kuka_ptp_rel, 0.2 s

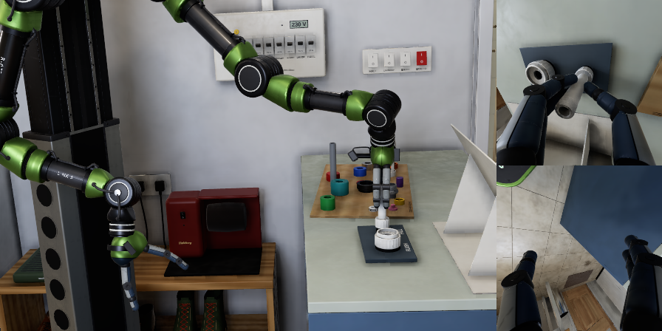R joints -25 -31 103 -17 -75 -21, 295 -145 834, 47 28 -83, 42 76 50, 126, tips 0 -75 146, 12 74 147, -12 74 147. L joints 4 41 43 -24 -93 -71, 683 269 972, 8 -24 -97, -36 90 -25, 10, tips 0 14 146, 12 -11 146, -12 -14 147. Torso joints 796. Base. Camera 1333 -1201 1500, -56 79 -26, 82 57 -5

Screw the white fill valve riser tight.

R: PTP_REL {A1 -0.02, A2 -0.06, A3 0.04, A4 -0.01, A5 0.03, A6 0.03}
L: PTP_REL {A1 0.23, A2 -1.48, A3 2.68, A4 1.51, A5 9.41, A6 -22.19}
L: GRIP(0.0)
